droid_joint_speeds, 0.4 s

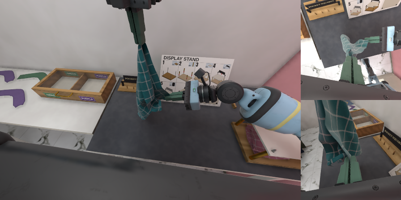R joints 82 46 -73 114 103 -35 -36, 455 -22 1047, 13 90 -42, 99 -11 6, 2. L joints 137 25 -82 92 112 -101 45, 446 81 1276, 13 -9 -99, -44 -90 2, 2. Torso joints 473. Base. Head 8 50. Camera 144 10 1389, 64 9 -77, 14 -99 0

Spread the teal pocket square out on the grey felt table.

[0.54, -0.07, -0.07, -0.19, 0.11, -0.75, 0.28, 1.00, -0.16, 0.22, 0.07, 0.04, -0.09, 0.10, -0.87, 1.00, 0.002, 0.000, 0.000, 0.000, 0.00, 0.00]
